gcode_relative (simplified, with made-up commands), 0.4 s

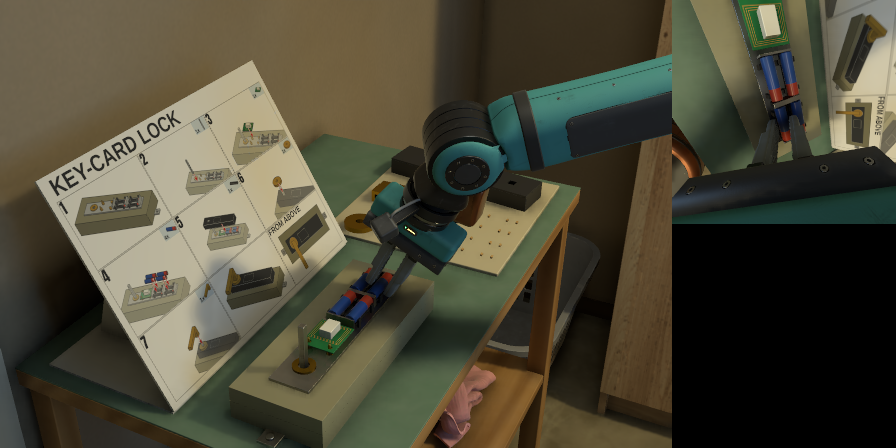R 659 184 70, 42 -3 -91, 90 -8 42, 17. Camera 322 1074 701, 36 -79 -50, -92 -40 -2

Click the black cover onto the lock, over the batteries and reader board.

G91 G1 X-11.8 Y-40.1 Z30.9 A0.2 B2.8 C8.8 S56.7
